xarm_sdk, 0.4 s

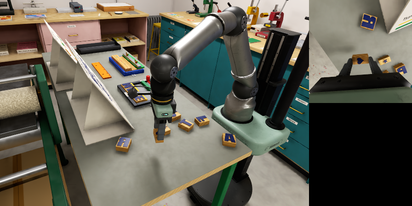R 590 103 97, 1 0 -100, -34 -94 0, 50. Base. Camera 891 556 556, -44 -72 -54, -87 50 5
arm.set_servo_cartesian([589.9, 102.9, 97.4, -179.9, -0.3, -19.9])
arm.set_gripper_position(384)
base.move(0.0, 0.0, 0.0)

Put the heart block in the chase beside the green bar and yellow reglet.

arm.set_servo_cartesian([555.8, -6.1, 97.1, -180.1, -0.1, -37.1])
arm.set_gripper_position(320)
